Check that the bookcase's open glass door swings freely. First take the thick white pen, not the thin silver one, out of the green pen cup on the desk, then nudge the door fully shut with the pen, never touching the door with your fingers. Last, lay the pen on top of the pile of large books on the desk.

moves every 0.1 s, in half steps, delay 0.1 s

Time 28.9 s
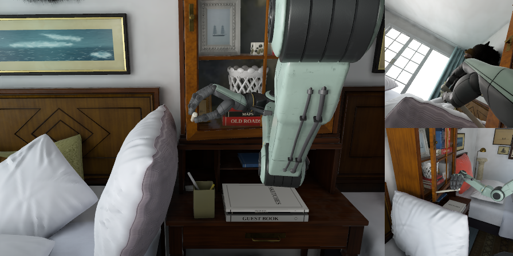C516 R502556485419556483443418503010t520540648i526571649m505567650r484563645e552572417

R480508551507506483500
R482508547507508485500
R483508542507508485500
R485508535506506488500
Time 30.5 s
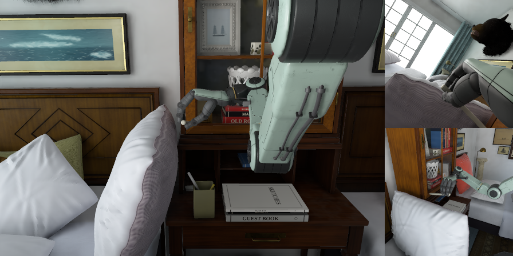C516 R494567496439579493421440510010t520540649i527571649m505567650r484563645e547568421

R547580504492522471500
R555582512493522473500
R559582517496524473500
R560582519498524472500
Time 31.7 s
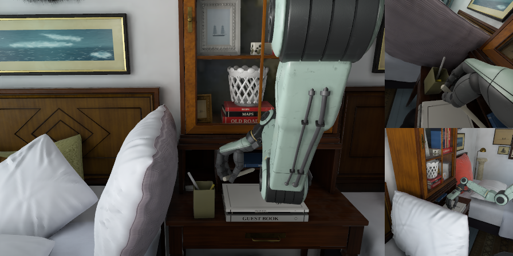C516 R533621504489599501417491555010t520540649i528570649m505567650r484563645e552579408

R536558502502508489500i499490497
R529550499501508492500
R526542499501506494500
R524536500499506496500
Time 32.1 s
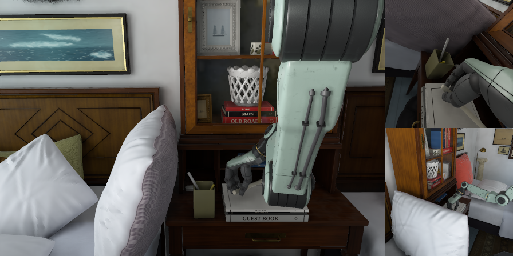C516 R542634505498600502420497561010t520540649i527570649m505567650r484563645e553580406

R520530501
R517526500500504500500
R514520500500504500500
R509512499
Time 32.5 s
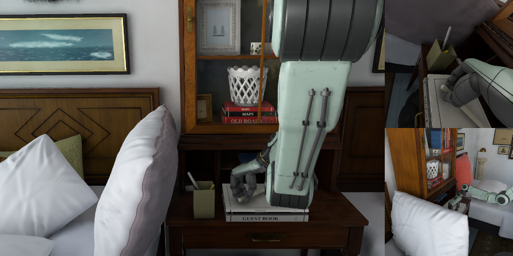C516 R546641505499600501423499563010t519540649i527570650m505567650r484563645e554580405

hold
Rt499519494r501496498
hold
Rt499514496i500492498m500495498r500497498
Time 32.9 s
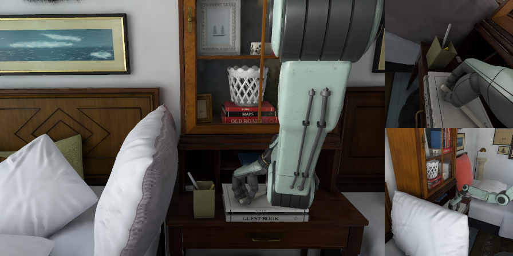C516 R548642505500600501423499564010t520540649i527571650m505567650r484563645e554580405

Rt499505499i500497499m500498499r500499500
Rt500499500i500500499m500501500r500501500
R500504500i500501500
Rt500499500i500501500m500501500r500501500
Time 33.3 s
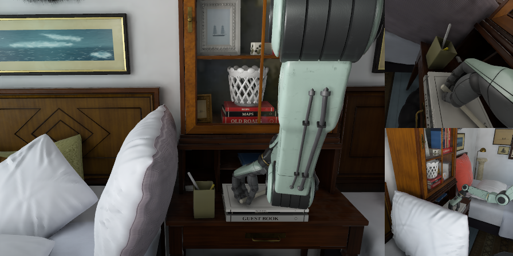C516 R548642505500600501423499564012t520539649i527572650m505568651r484564645e554580405

R499502498i500501500m500501500r500502500
R499498498t499497500i500502500m500503500r500504500
R499480496t499493500i500507500m500508500r500509500
R500462490t499490499i500510500m500512499r500509499
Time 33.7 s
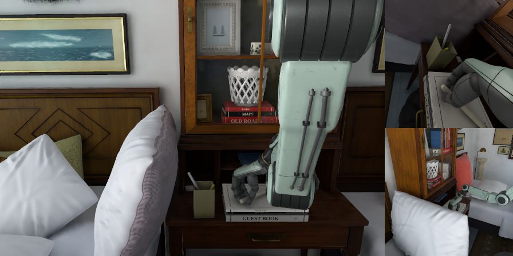C516 R548641505500600501423499564016t520537649i527574650m505570651r484567645e554580405

R501454470t500490500i500511500m500513499r500512500
R500454448t500490500i500511500m500513500r500516500
R500456431498500501500t500490500i500511500m500512500r500512501
R499458420497498502500t500489500i500511500m500511500r500513501
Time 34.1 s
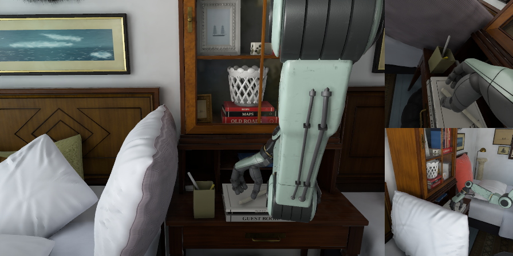C516 R548630496500600502423499564043t519525649i527588650m505586650r484583645e553584399

R500462417t500493500i500507500r500511500
R501466421i500503500
R500476438496500501500
R500486458
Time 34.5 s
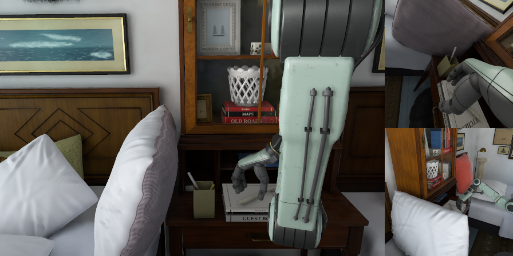C516 R547621479499600501423498564060t519517649i527596650m505595650r484596645e552590385

R501494480
R501500494
R500502500
hold
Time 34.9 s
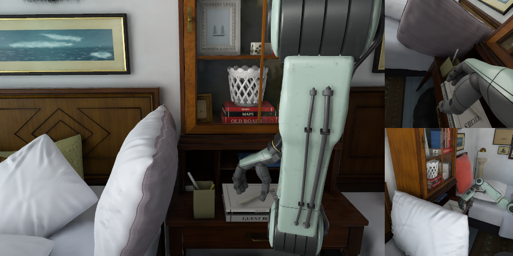C516 R547620475499600500423499564060t519516649i527596650m505595650r484596645e551592382

hold
hold
hold
hold
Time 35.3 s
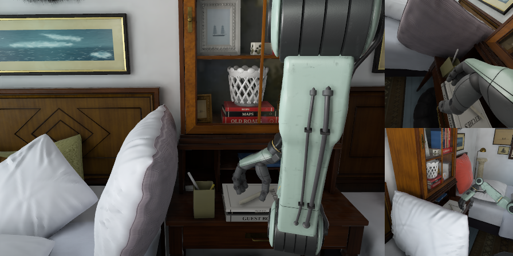C516 R547620475499600500423499564060t519516649i527596650m505595650r484596645e551592382

hold
hold
hold
hold
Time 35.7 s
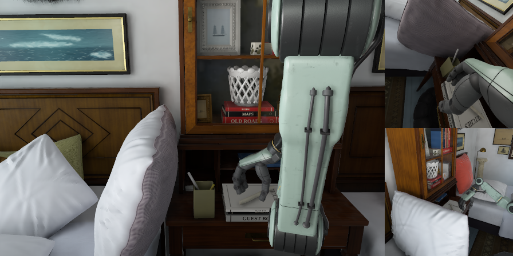C516 R547620475499600500423499564060t519516649i527596650m505595650r484596645e551592382

done
